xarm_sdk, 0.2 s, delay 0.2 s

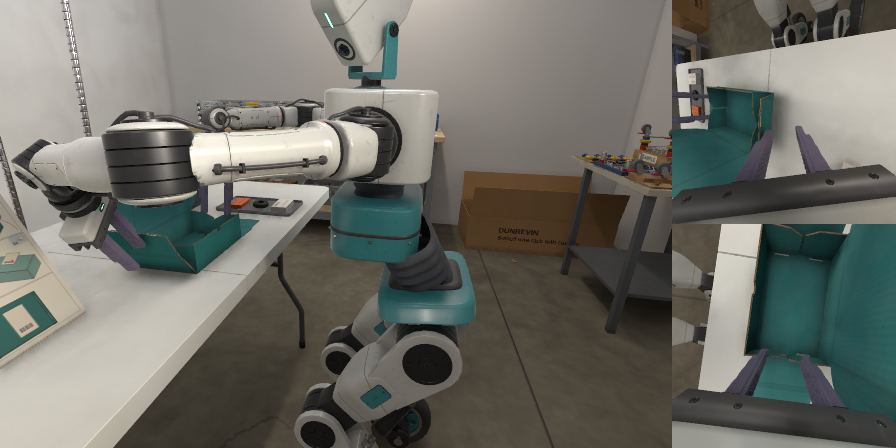R 521 -123 821, 0 18 -98, 100 0 0, 62. L 516 224 831, 1 -57 -82, -24 79 -56, 43. Base. Camera -34 842 1157, 19 -92 -33, -98 -21 2
right.set_servo_cartesian([521.3, -122.8, 820.6, -180.0, -10.2, 89.8])
right.set_gripper_position(414)
left.set_servo_cartesian([515.7, 224.5, 830.7, -145.7, -7.6, -168.3])
left.set_gripper_position(288)
base.move(0.0, 0.0, 0.0)

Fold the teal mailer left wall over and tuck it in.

right.set_servo_cartesian([522.3, -123.8, 804.1, -179.8, -9.8, 89.6])
right.set_gripper_position(425)
left.set_servo_cartesian([517.9, 172.8, 830.7, -144.9, -1.0, -178.4])
left.set_gripper_position(299)
